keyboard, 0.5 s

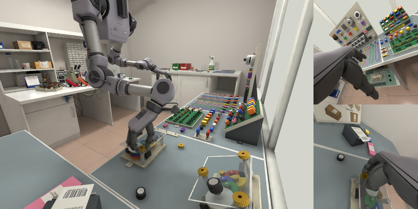R -57 305 435, 0 100 0, -87 0 -50, 19, tips 15 30 124, 22 63 125, 5 63 125, -12 43 56, -28 40 51. L 58 201 1205, 23 97 -5, -94 24 22, 96, tips 15 12 123, 26 -105 124, 5 -106 125, -16 -106 122, -40 -102 103. Base. Camera 391, 0 31 95, 100 1 0

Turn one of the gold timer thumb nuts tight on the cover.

R> d1 w1 q50 z5 thumb -1 -11 1 index 0 7 1 middle 0 6 2
